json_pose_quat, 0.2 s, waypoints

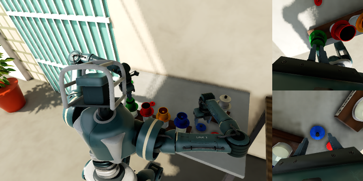R 404 -378 59, 0 0 -100, 56 -83 0, 66. L 311 62 221, 0 0 -100, -55 -83 0, 11. Base. Camera -304 -409 964, 61 41 -67, 45 -88 -13
{"right": {"position": [0.404, -0.378, 0.059], "rotation": [0.001, 0.957, 0.292, -0.002], "gripper": 0.066}, "left": {"position": [0.311, 0.062, 0.221], "rotation": [0.001, -0.957, 0.290, 0.000], "gripper": 0.011}, "base": [0.000, 0.000, 0.000]}

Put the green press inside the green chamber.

{"right": {"position": [0.405, -0.379, 0.058], "rotation": [0.002, 0.957, 0.291, -0.001]}, "left": {"rotation": [0.001, -0.957, 0.290, -0.001], "gripper": 0.008}}
